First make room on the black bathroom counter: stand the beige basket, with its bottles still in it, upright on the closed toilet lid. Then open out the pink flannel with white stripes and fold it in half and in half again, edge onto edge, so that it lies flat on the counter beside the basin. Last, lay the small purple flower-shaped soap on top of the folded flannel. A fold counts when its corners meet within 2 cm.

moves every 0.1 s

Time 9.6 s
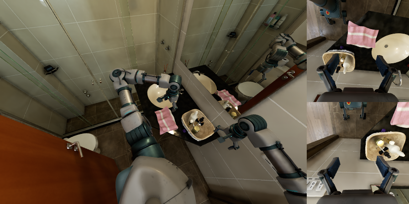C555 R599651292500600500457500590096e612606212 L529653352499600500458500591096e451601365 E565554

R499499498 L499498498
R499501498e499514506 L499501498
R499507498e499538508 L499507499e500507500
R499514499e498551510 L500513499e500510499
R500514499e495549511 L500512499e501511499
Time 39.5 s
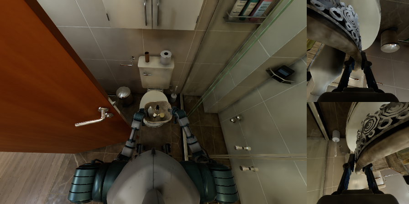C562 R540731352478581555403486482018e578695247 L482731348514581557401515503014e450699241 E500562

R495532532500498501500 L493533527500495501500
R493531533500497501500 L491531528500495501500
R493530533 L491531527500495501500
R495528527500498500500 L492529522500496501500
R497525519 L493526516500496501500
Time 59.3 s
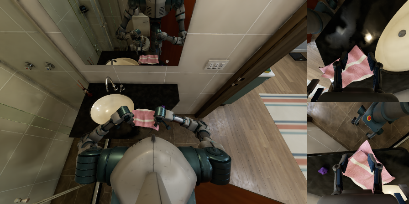C562 R511706311500600500427500431055e583680291 L455706311500600500431500572056e393679269 E500562

hold
R497507498501500500507e502497503 L503510496e494495500
R494515498501500500509e503494506 L505522493e488490500
R494517499e504493508 L504526493e487490501
R496515499e504493508 L503524495e490492501
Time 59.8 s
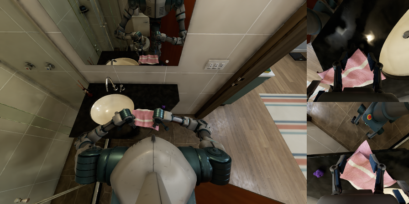C562 R508712310501600500427501431064e584678293 L456714309500600500431500573056e389676269 E500562

R499513499e505494505 L502519497
R501510499e505495503 L500514499
R501506498e503498501 L500508498
hold
hold
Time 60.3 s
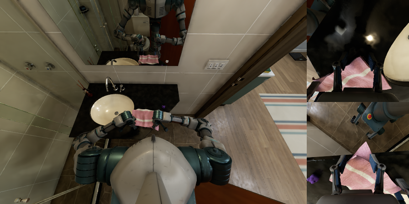C562 R508717310500600500427501431064e585676295 L457720309500600501431500573056e388675269 E500562

hold
hold
L501502499
L501496499
L501490498
L501490499
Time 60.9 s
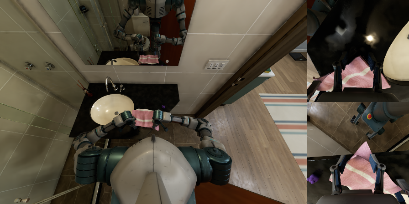C562 R508717310500600500427500431064e585676295 L457718309500600500431500573056e388675269 E500562

hold
hold
R501499499 L500498499
hold
L498498498
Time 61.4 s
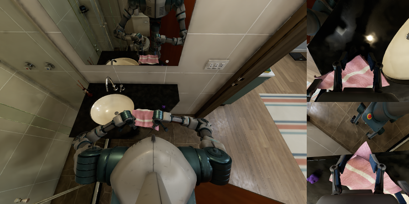C562 R508717310500600500427500431064e585676295 L457717309500600500431500573056e388675269 E500562

L496498496
hold
hold
hold
R501499499500500500490 L501498499500500500460
R501499499500500500490 L501498499500500500460
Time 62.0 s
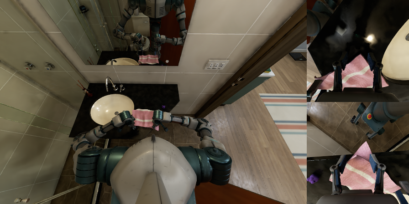C562 R508717310500600500427500431063e585676295 L455717308500600500431500573056e387674268 E500562

R501498499500500501490 L500498499500500500460
R501498499500500501490 L500499499500500500460
R501499499500500500490 L501499499500500500471
R501499499500500500490
R501499499500500500490
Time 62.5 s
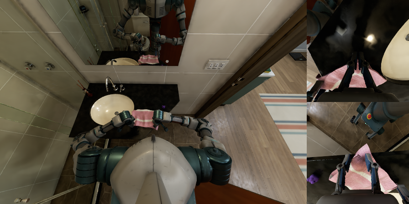C562 R508717310500600500427500431036e586676295 L455717308500600500431500573003e387674268 E500562

R501499499500500500490
R501499499500500500490
R501499499500500500490
R501499499500500500490
R500499499500500500492
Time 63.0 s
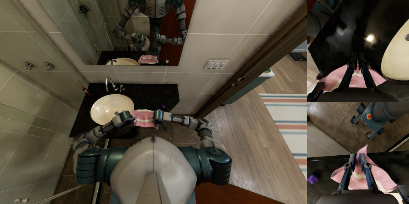C562 R508717310500600500427500431014e586676295 L455717308500600500431500573003e387674268 E500562

R500499499500500500493
R501499499500500500495
R501499499500500500495
hold
hold
hold
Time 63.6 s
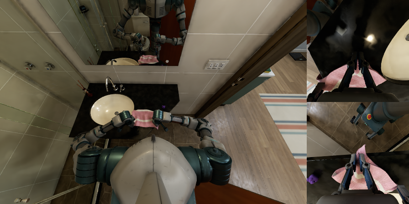C562 R508717310500600500428500431008e585676295 L455717308500600500431500573003e387674268 E500562

R501491502e502492509 L501491501
R501484504e503484517 L501483503e498493513
R501482504e503481518 L501482504e495487517
R501485503e503482516 L501485504e495486516
R501490502e502489510 L501491501e497492510
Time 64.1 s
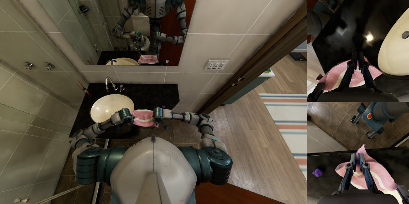C562 R508710312500600500428500431008e586669302 L455711310500600500431500573003e385670274 E500562

L501496499
hold
hold
hold
R501499499500500501510
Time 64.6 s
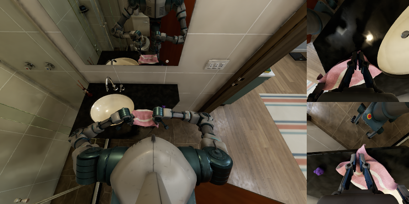C562 R508709312500600500428500431008e587668303 L455710310500600500431500573003e385669274 E500562

R501499499500500500506
hold
hold
R501499499500500501497
hold
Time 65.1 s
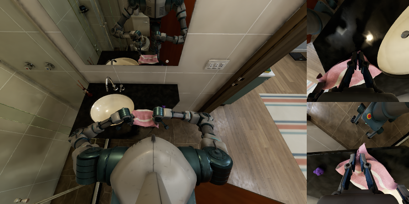C562 R508709312500600500428500431012e587668303 L455710310500600500431500573003e385669274 E500562

hold
R501499499501500500506
hold
hold
hold
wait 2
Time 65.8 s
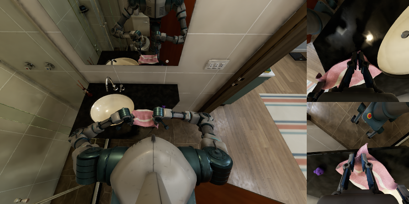C562 R508710312500600500428500431019e587668303 L455710310500600500431500573003e385669274 E500562

R501498499500500500508
hold
hold
hold
hold
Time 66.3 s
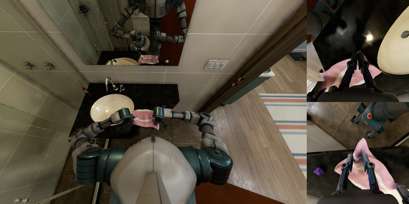C562 R508709312500600500428500431027e587668303 L455710310500600500431500573003e385669274 E500562

hold
hold
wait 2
R501499499500500500490
R501499499500500500490
R501499499500500500490
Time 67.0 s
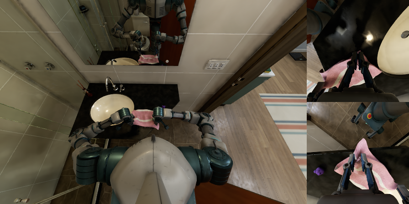C562 R508709312500600500428500431016e587668303 L455710310500600500431500573003e385669274 E500562

R501499499500500500491
R501499499500500500492
hold
R501498499500500500495
hold
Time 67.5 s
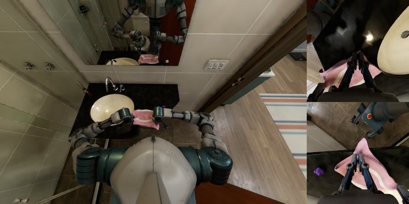C562 R508709312500600500428500431004e587668303 L455710310500600500431500573003e385669274 E500562

hold
hold
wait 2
R500488506501500500500e500485512 L500487508501500500500e497488512
R499477514502500500500e500474520 L498475517502500500500e495480521
R498467521503500500500e499466525 L496465525503500500500e493471527
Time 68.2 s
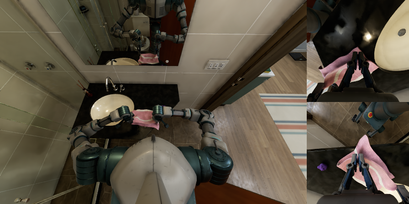C562 R508705316500600502428501431004e587662307 L455705314500600502431499573003e384665279 E500562

R498462524503500500500e499460527 L495460529503500500500e492465530
R498458526503500500500e498459524 L495457531504500500500e493463529
R499460524503500500500e498461519 L495459529504500500500e496468523
R499467519503500500500e499465515 L496465523503500500500e499477516
R500476513503500500500e499476509 L498475515502500500500e499483511
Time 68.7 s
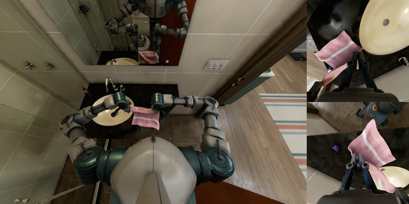C562 R506685328500600507428505431004e586641319 L452685329500600508431495572003e381647292 E500562

R501487506 L500487507
hold
L501498499
hold
hold
